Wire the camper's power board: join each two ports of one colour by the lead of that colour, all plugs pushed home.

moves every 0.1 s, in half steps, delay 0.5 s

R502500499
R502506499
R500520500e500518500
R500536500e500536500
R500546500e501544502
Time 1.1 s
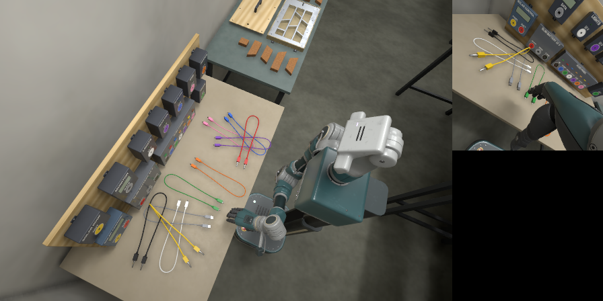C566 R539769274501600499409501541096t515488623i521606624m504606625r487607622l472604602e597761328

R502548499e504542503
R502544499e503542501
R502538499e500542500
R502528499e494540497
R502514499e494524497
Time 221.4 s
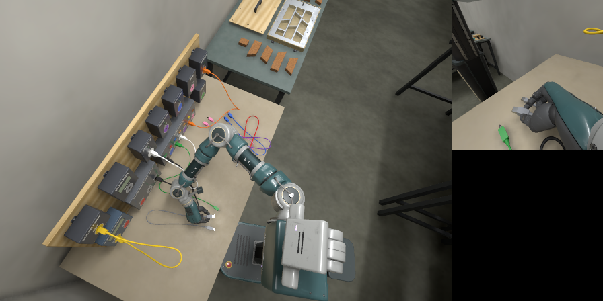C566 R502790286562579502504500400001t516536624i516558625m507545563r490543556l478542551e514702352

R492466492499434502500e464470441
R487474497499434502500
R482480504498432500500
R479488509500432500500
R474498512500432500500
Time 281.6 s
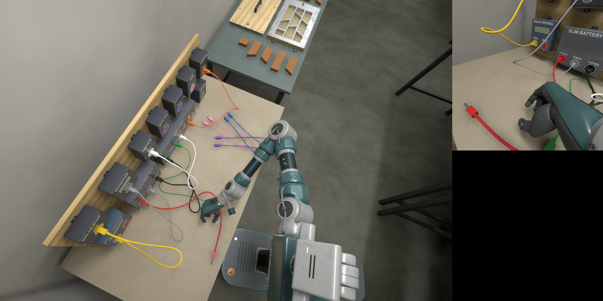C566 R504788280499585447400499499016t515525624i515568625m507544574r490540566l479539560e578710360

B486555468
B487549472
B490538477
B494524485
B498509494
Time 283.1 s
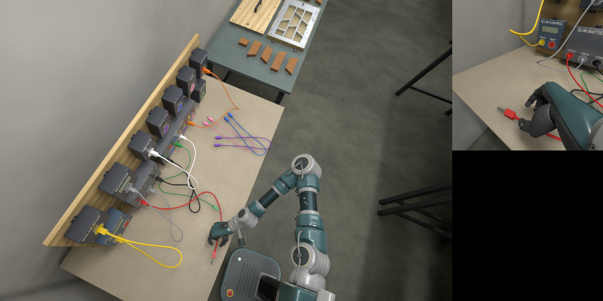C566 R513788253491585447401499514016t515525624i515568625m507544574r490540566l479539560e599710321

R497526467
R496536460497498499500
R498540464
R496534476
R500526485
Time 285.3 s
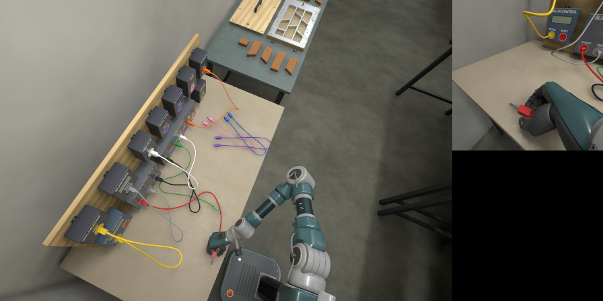C566 R512799243493584446401500513011t515529624i515566625m507544574r490540566l479539560e599729315

Rt503530487i505471487m500500497r500500497
Rt506540478i508462478m500500497l501500497
Rm500500497r500500497
Ri508462478m500500497r500500497l501500498
Rm500500497r500500497l500500498
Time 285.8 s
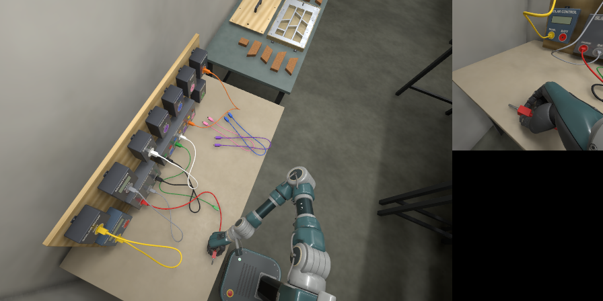C566 R512799243493584446401500513005t515533625i515562625m507544574r490540566l479539560e600730315

Rm500500497r500500497l500500498
hold
Rm500500497r500501497l500501498
hold
Rm500500497r500501498l500501498
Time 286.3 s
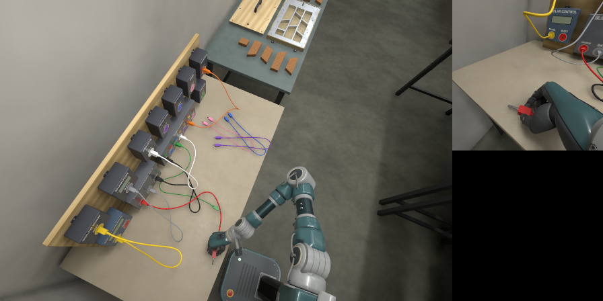C566 R512799243493584446401500513001t515536623i516561625m507544569r490540562l479540556e600730315

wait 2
Rm500501498r500501499l500501499
hold
R501492497
R499478498r499501499l500500499e507492501
R492458501500504500500e511492500
R476434506500512500500e506488504
R456418510500520500500
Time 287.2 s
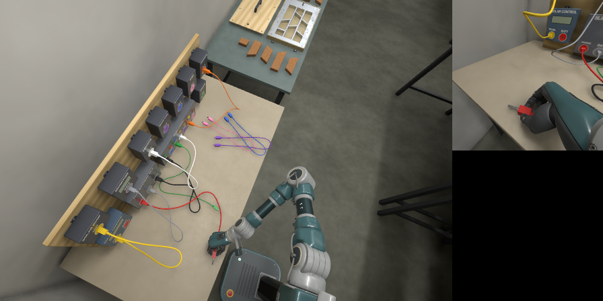C566 R512799243493584446401500513002t515536623i515561625m507545563r490541557l478541552e599730315

R435412516498530501500
R423414519496536502500
R418418522498538501500
R416422522498540501500
R415424521497540503500
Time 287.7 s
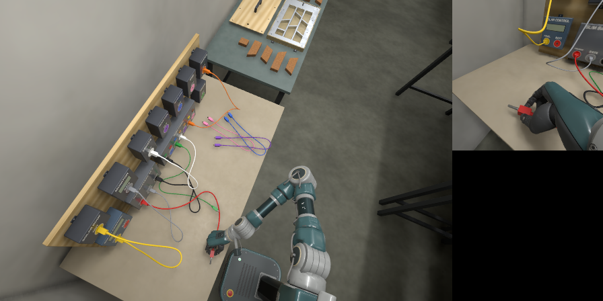C566 R508788245489584446402500519002t515536623i515561625m507545562r489542556l478542551e601728315

R416428522497544503500e407534481
R418434526499548503500e398528476
R421444529499554503500
R427458529497558503500
R434474524497558503500e403488476
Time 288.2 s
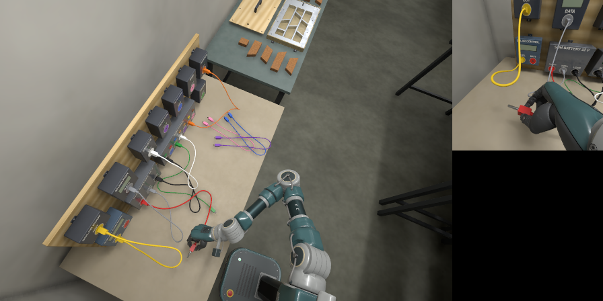C566 R486766251471582451414500551002t515536623i515561625m507545562r489542556l478542551e588736313

R443490520500556504500e409436506
R450500521500554504500e415420510
R449518517499558503500e410432488
R443536509499562503500e403454461
R442556496499562503500e404478436
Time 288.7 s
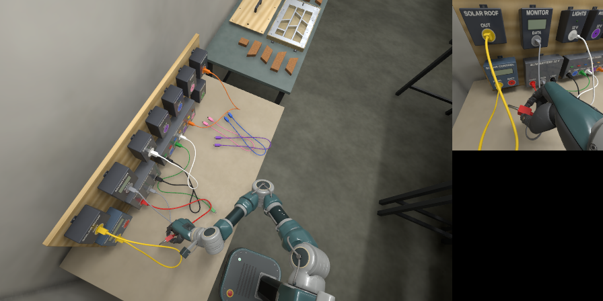C566 R463751260449580468448501585002t515536623i515561625m507545562r489542556l478542551e561745305

R448574489501558502500e415492427
R448580489500552500500e421490421
R444576495500546500500e426484416
R445558504500532500500e440476430
R450538510500518500500e459476448
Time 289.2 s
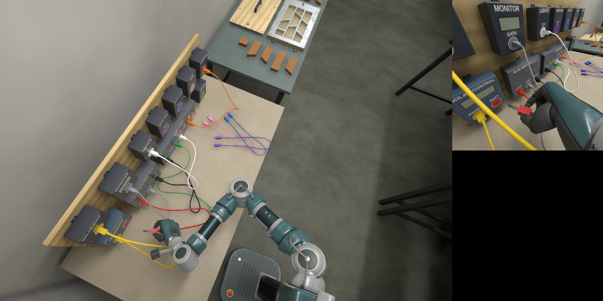C566 R447756266438578500500500600002t515536623i515561625m507545562r489542556l478542551e535729301

R466520512e473480468
R480508509500502500500t507537480i509461477r500501500e487486484
R491502504e494496492
Re498498496
hold
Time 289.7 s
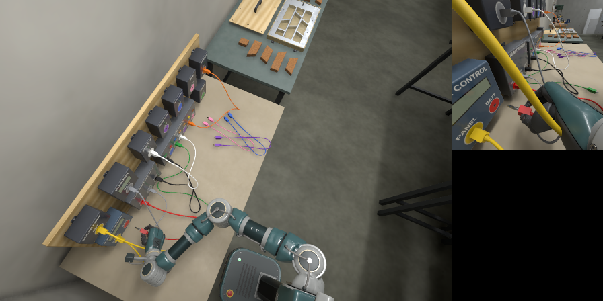C566 R433774265442578524538500593002t515536623i515561625m507545562r489542556l478542551e515725280

hold
hold
hold
R490496498496498491500e489484489
R482492499493494483500e483470485
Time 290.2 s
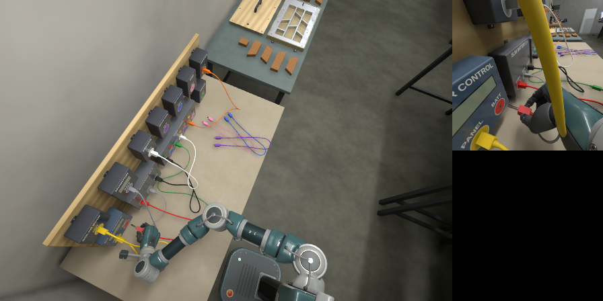C566 R427777268443578526541500591002t516536623i515561625m507545562r490543556l478542551e511722276

R480490500494494485500
R487494501496498491500
R490496502
R492498501
R490498502
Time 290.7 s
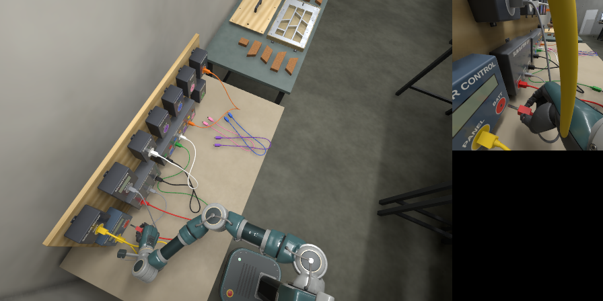C566 R426777268446581524540500592002t516536623i515561625m507545562r490543556l478542551e510721275

R488498503t505539478
R489498505
R490498502
R490498502
R490498502
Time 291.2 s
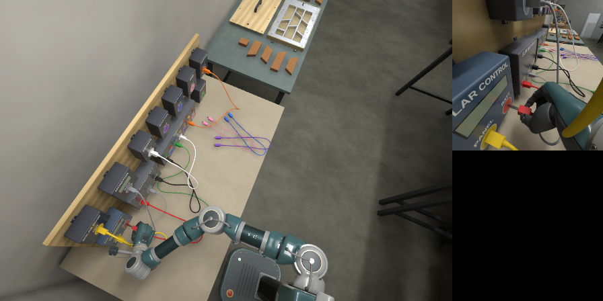C566 R423777269450584521538500592002t516536623i515561625m507545562r490543556l478542551e508718273

R490498502
R488498503
hold
hold
hold
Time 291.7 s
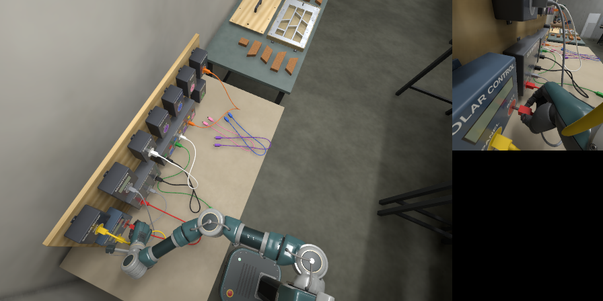C566 R419777270450584521538500592002t514536623i515561625m507545562r490543556l478542551e507717270

hold
R498498496502500506500t508542475i510457473
R500500496507500517500t508543474i510456472
R500502496509500522500
R501502497510500524500
R501502497511500526500
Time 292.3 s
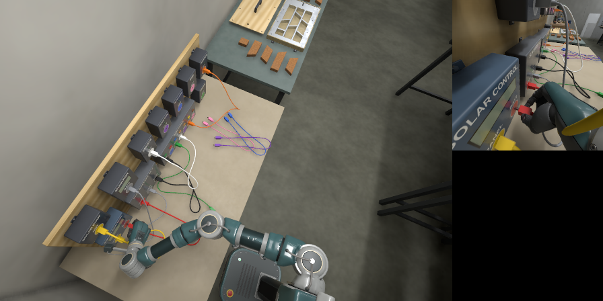C566 R418777271450584521538500592002t514537623i515562625m507545562r490543556l478542551e506717268

R501502497511502526500
R499502498511502526500
R499502498513500525500
R496500500510500519500
R490500502
